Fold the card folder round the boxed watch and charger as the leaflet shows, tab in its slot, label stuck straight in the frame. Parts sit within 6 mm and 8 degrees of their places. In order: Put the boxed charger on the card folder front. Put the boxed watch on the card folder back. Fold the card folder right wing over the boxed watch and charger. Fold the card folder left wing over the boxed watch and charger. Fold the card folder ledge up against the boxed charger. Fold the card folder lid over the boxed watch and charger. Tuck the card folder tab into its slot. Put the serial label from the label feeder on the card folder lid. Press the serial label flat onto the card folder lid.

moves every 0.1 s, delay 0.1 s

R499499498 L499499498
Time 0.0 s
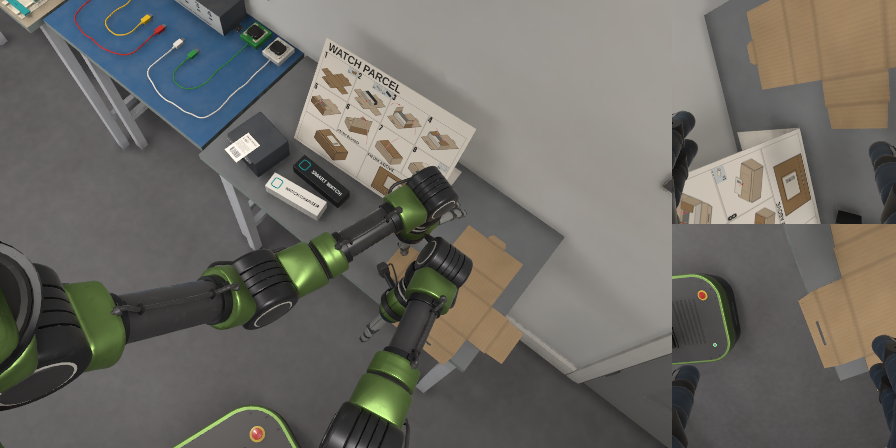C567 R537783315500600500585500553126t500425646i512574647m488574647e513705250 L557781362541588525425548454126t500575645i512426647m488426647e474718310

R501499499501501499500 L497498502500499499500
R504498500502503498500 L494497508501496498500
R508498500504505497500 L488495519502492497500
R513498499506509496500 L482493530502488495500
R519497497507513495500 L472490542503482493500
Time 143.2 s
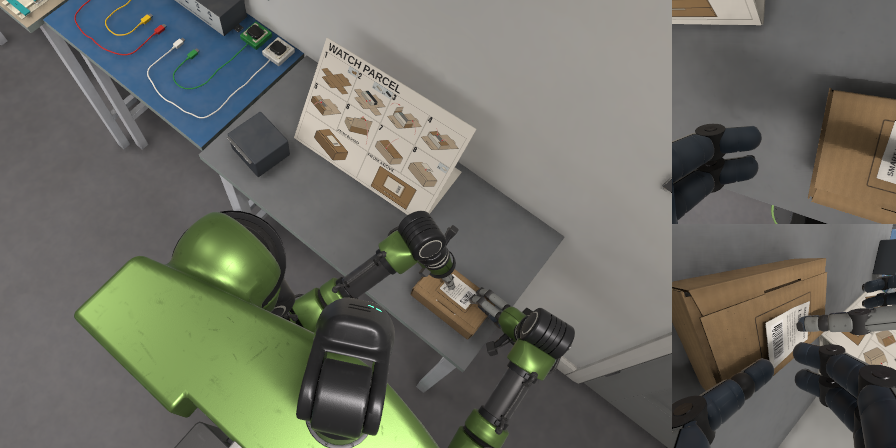C567 R588811331454563563449424540014t500484645i512515646m488515647e558783234 L556813356490595531577527443099t500592636i512477631m488475631e478783307

R500499499
hold
R500499498
hold
R500500499
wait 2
R502498497499500499500
R505495495498500498500 L498504499501500502500
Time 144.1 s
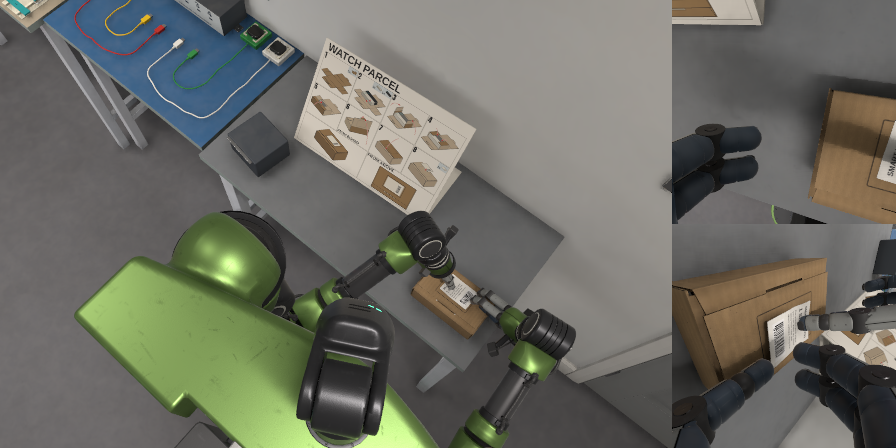C567 R589810331454563563449424540014t500484645i512515646m488515647e558783234 L556813356490595531577527443099t500592636i512477631m488475631e478783307

R511491490497500496500 L499502498500501501500
R516486486497500493500 L501501498499501499500
R523477480497500490500 L504498496496502496500
R529467475498500488500 L508496493494502493500
R534459471499501486500 L514497488493503492500
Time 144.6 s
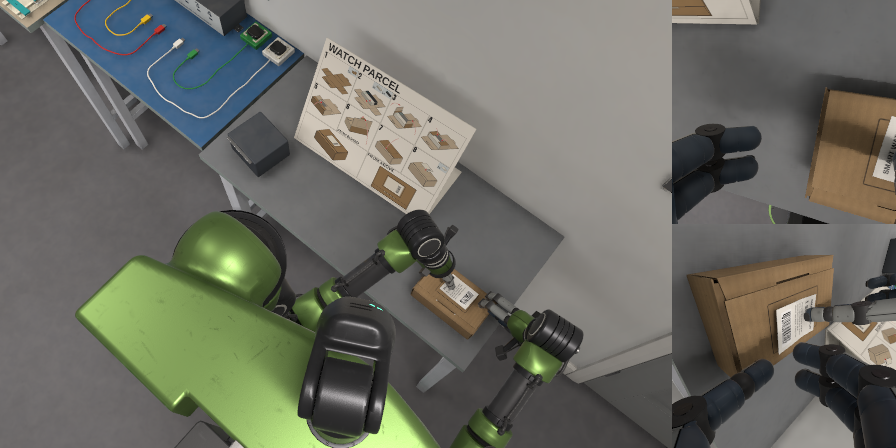C567 R595806326460569560443429543014t500484645i512515646m488515647e558783234 L557813356493596528578522441096t500588638i512477631m488475631e478783307

R535456470500501485500 L518499485494502493500
R531460472500500486500 L519503484495502494500
R525468478500500489500 L518506485
R516479485500500493500 L513508488498501497500
L508510493
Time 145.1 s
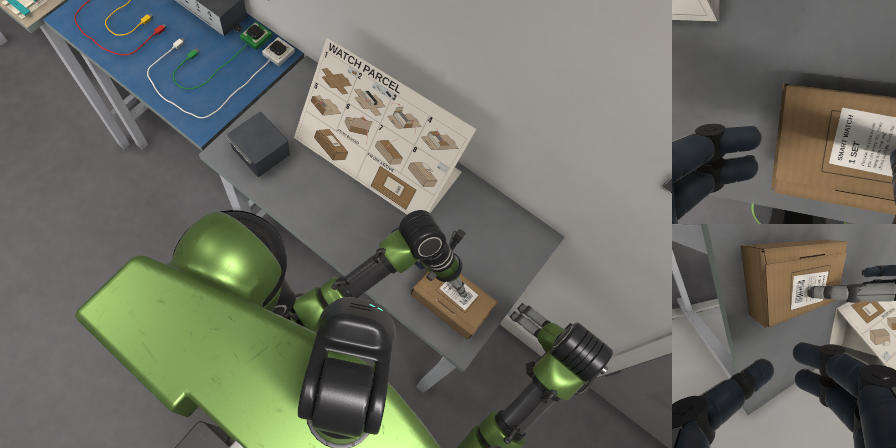C567 R607791316473575561432440543014t500484645i512515646m488515647e560783236 L564813350502598521577512438095t500588639i512477631m488475631e479783307

L503510496499500499500
L501510498
L500508499
hold
L498505500
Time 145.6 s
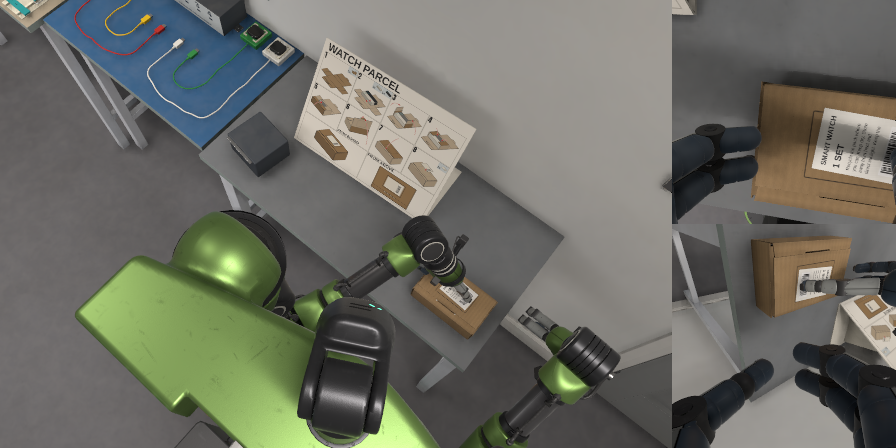C567 R609789314474575561431442543014t500484645i512515646m488515647e560783236 L566816349504598519578509437095t500588638i512477631m488475631e478783307

L496504501
L494503504
L491502506
L488502508
L486501509
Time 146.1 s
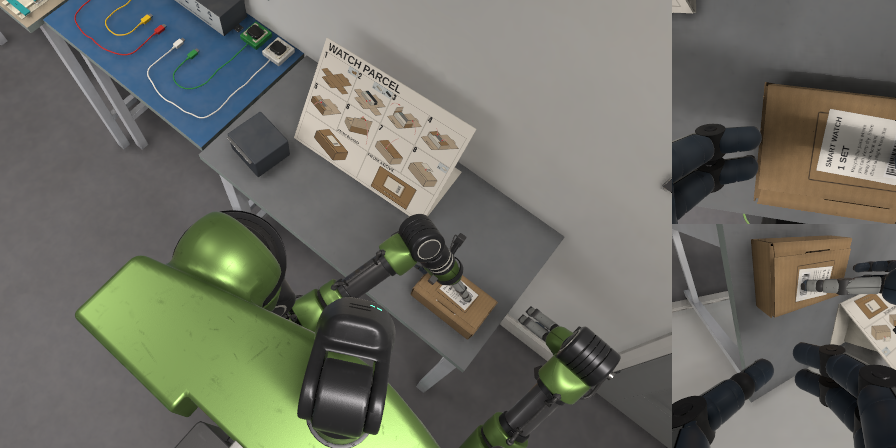C567 R609789314474575561431442543014t500484645i512515646m488515647e560783236 L564817350505598519577508437099t500592636i512477631m488475631e477783307

L486501510
L486501511
L486502511
L486502510
L486502510
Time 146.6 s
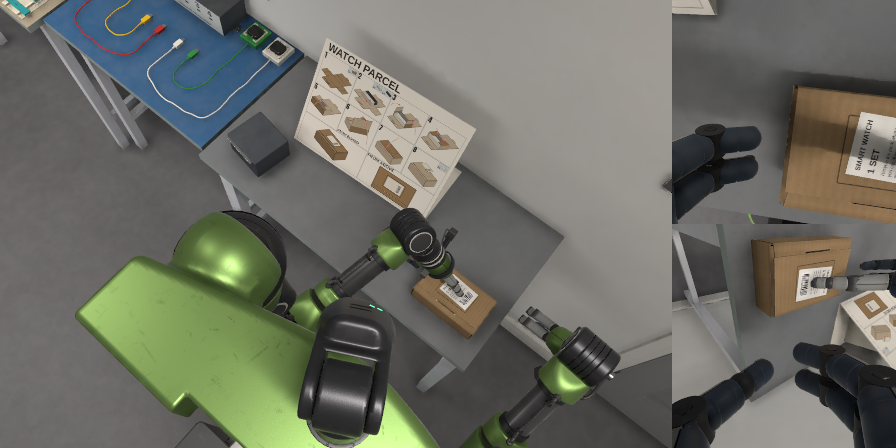C567 R609789314474575561431442543014t500484645i512515646m488515647e560783236 L560817354504598519577509437099t500592636i512477631m488475631e475783306

L486501510
L487502510
L488502509
hold
hold
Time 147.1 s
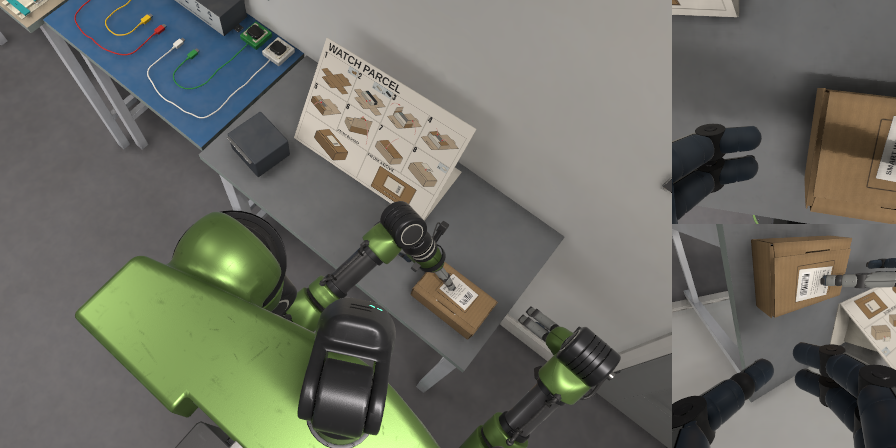C567 R609789314474575561431442543014t500484645i512515646m488515647e560783236 L555817357504598519577509437099t500592636i512477631m488475631e474783305

L497498501
L498494501
L496486502
L494477504
L487465509
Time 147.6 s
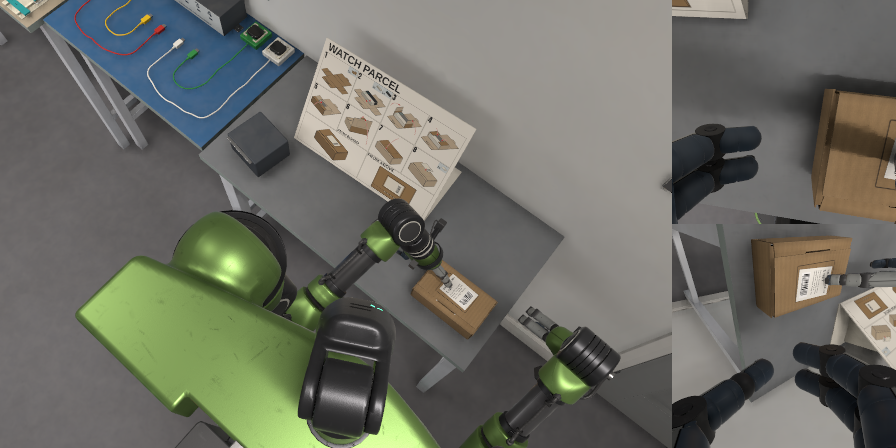C567 R609789314474575561431442543014t500484645i512515646m488515647e560783236 L554815358504598519577510437096t500589638i512477631m488475631e475783306

L480457516
L471455524
L465457529
L466465527
L471473523
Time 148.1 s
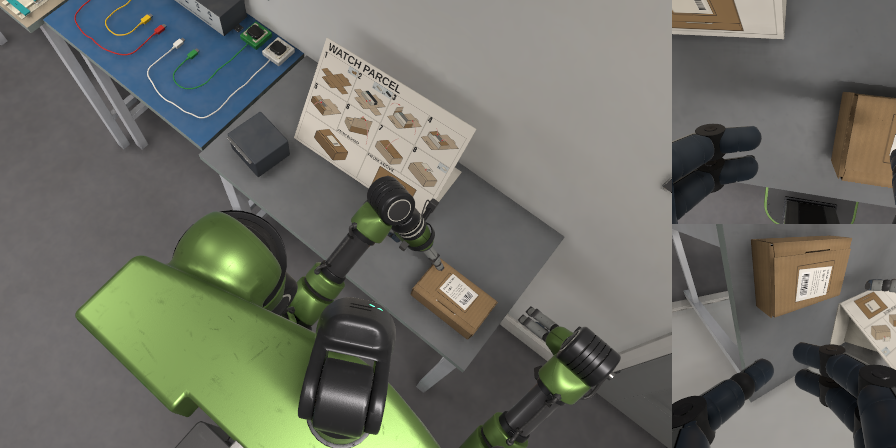C567 R609789314474575561431442543014t500484645i512515646m488515647e560783236 L545799366504598520577510437095t500588639i512477631m488475631e478783310

L481483514
L489491507
hold
hold
hold
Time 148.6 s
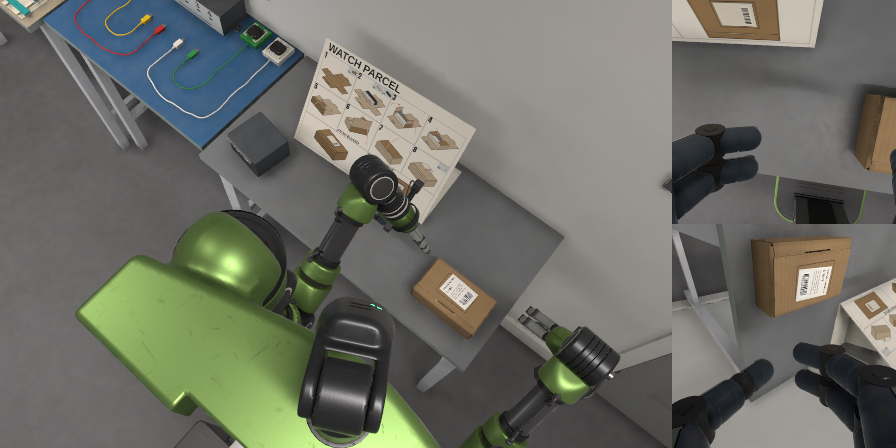C567 R609789314474575561431442543014t500484645i512515646m488515647e560783236 L539793371503598520577510437095t500588639i512477631m488475631e479783313

hold
hold
hold
hold
hold
